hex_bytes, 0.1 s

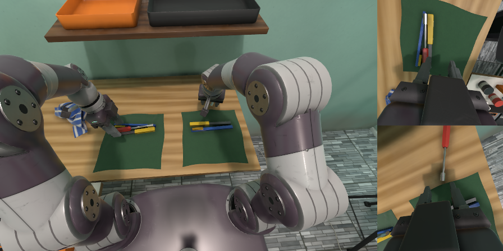R 93 537 482, 7 92 39, 98 0 -17, 48. L -257 499 324, 17 98 0, 6 -1 -100, 44. Base. Head -6 56. Camera 1361, 0 83 56, 100 0 0

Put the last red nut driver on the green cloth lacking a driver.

8A78268727D983085C7CC800800800800800800861800800800800800
